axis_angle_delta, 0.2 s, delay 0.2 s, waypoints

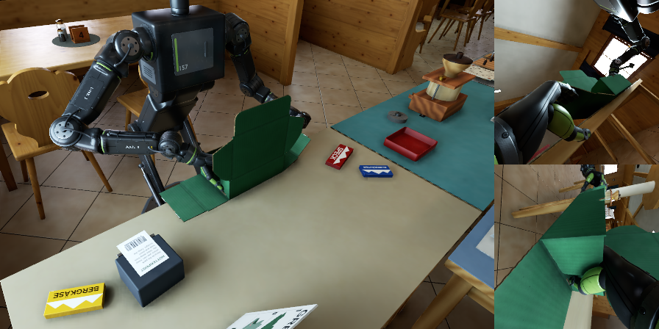R 432 -116 799, 66 6 -74, 0 100 8, 0, tips 16 39 124, 20 51 125, 4 49 125, -13 48 121, -27 49 109. L 339 268 800, 46 -82 -34, -4 37 -93, 70, tips 15 -4 125, 21 -89 126, 4 -89 125, -13 -90 122, -27 -91 108. Base. Camera 1067 -601 1517, -58 53 -62, 64 77 6

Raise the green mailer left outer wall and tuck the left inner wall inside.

right position: -0.3 -0.1 -1.4; rotation: -0.51 0.74 0.44 1.2; thumb: 0.4 3.8 -2.2; index: -0.2 -2.1 -1.1; middle: 0.2 -1.1 -0.6; ring: 0.1 -0.4 -0.2; little: 0.1 -0.1 0.0
left position: 2.4 -3.0 6.5; rotation: 0.72 0.19 -0.66 16.9; gripper: 7.1; thumb: 0.0 0.0 0.0; index: 0.0 0.0 0.0; middle: 0.0 -0.2 0.1; ring: 0.0 0.0 0.0
base: 0.0 0.0 0.0
